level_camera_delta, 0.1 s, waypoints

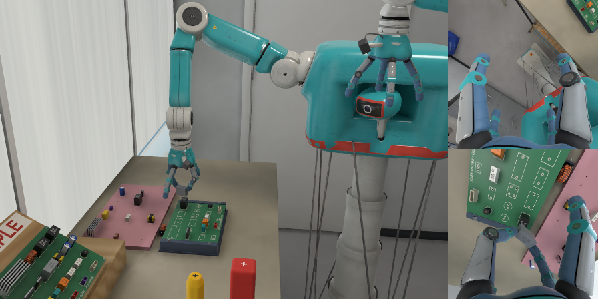R -118 563 1173, 2 100 2, -87 1 49, 32, tips 0 -22 123, 86 0 116, 0 24 123, -86 0 116. L 349 209 905, 0 100 0, -98 0 19, 126, tips 0 73 123, 73 0 123, 0 -73 123, -73 0 123. Base. Camera 1512, 1 35 94, 100 -2 0

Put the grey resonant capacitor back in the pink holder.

R447512524499595502485t500504499i500500500m500495499r500500500 L500500500500500500500 B500500500
